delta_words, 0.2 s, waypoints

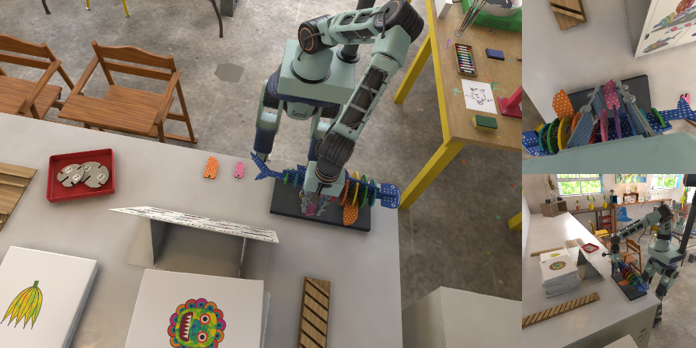R 235 965 523, 0 100 -2, -99 0 17, 29. Base. Camera 1100, 7 83 55, 100 -9 0

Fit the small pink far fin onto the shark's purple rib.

R away 4 tipaway 0 close 11 B500500500
